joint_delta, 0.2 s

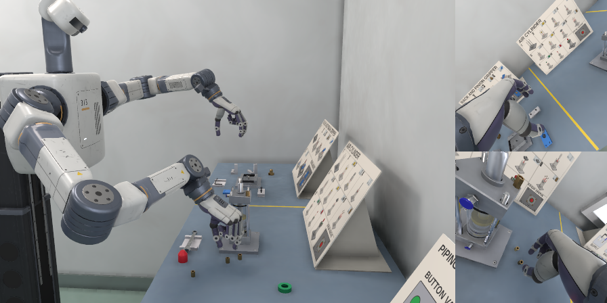R joints 53 37 -74 111 24 -86 80, 533 -126 55, 0 0 -100, 98 -18 0, 14, tips 15 26 124, 15 67 126, 7 43 74, -10 40 66, -21 39 59. L joints 121 84 -113 117 81 -62 26, 499 370 273, 0 0 -100, -98 17 0, 72, tips 15 -4 124, 23 -90 126, 6 -90 125, -10 -40 66, -21 -39 59. Torso joints 711. Base. Camera 629 -1146 517, -9 98 -20, 100 9 -1

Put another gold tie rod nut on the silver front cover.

R496493501496493486516499t500500500i499499500m500500500r500500500l500500500 L500500500500500500500499t500500500i500500500m500499500r500500500l500500499 B500500500
